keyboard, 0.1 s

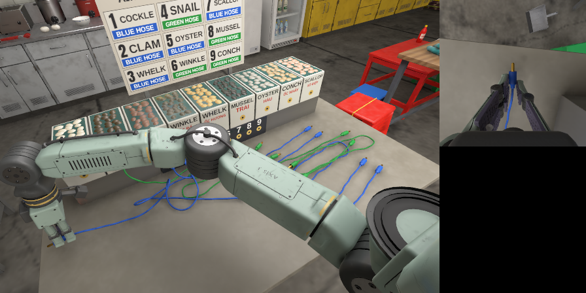R -441 550 301, -14 99 -9, -55 -1 84, 14. Base. Camera 608, -4 67 75, 100 6 0

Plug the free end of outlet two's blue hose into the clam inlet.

> a1 r2 s1 x14
